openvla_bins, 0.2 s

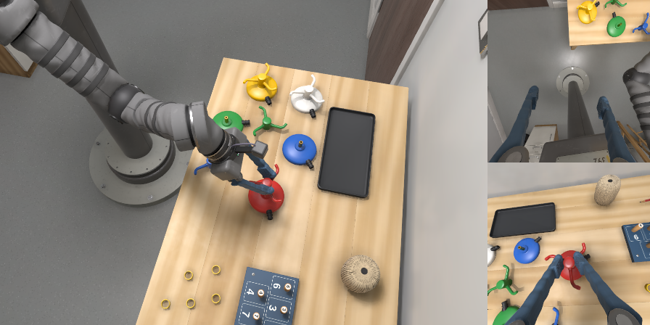R 52 44 840, 59 44 68, -16 89 -43, 22. L -202 -502 858, 3 44 90, -44 81 -38, 124. Camera 874, -3 -44 -90

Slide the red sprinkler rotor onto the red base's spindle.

129 130 134 128 128 128 25 128 128 128 128 128 128 255
